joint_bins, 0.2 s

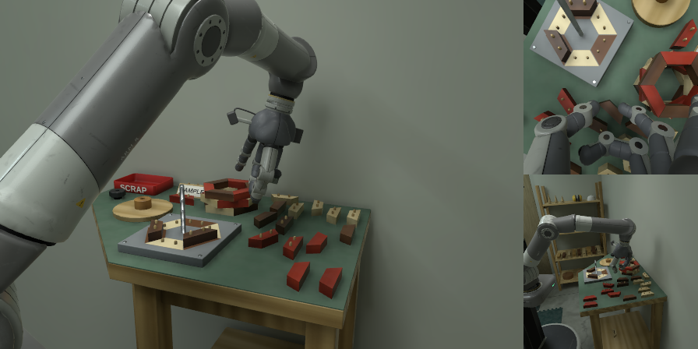R joints 17 37 35 70 -42 107 -66, 639 89 85, -20 18 -96, 69 72 -1, 30, tips 0 -31 176, 30 126 155, 0 23 178, -30 -25 119. Torso joints 588. Camera -17 -446 336, 76 60 -25, 62 -78 1

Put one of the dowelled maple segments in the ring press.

135 131 121 121 143 112 193 51 128 128 128 128 128 128 128 128 128 128 128 128 129
